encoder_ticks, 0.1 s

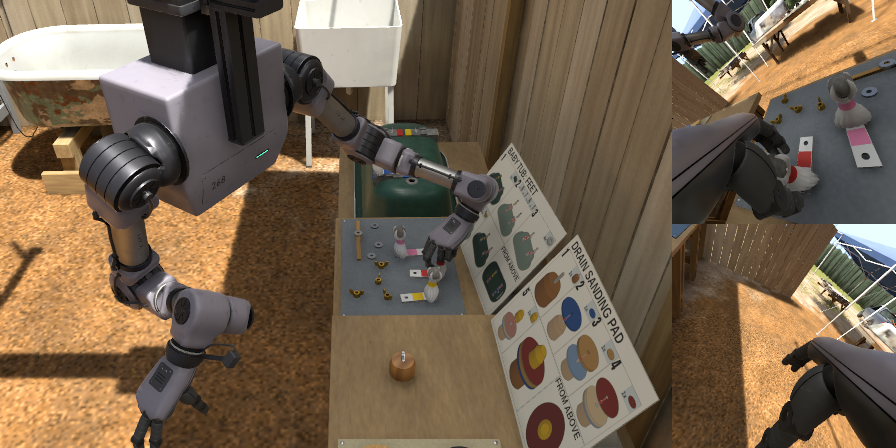R joints -25 -7 137 -45 -107 76, 209 -360 213, 0 0 -100, -8 -100 0, 96, tips 15 -12 123, 26 105 124, 5 106 125, -11 40 67, -27 38 60. L joints -1 41 82 73 -102 -118, 304 462 60, 0 1 -100, 41 91 1, 52, tips 15 -13 124, 23 -80 125, 5 -81 125, -11 -40 66, -27 -38 59. Torso joints 589. Base. Camera 800 -686 1111, -47 64 -60, 82 57 -3
1768,1974,3608,1530,827,2912,96,15,-12,123,26,105,124,5,106,125,-11,40,67,-27,38,60,2042,2516,2979,2884,892,704,52,15,-13,124,23,-80,125,5,-81,125,-11,-40,66,-27,-38,59,589,0,0,2048

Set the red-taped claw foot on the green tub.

1768,1974,3608,1530,827,2912,96,15,-12,123,26,105,124,5,106,125,-11,40,67,-27,38,60,2042,2516,2979,2884,892,704,42,15,-18,124,23,-75,125,5,-76,125,-11,-40,66,-27,-38,60,589,0,0,2048
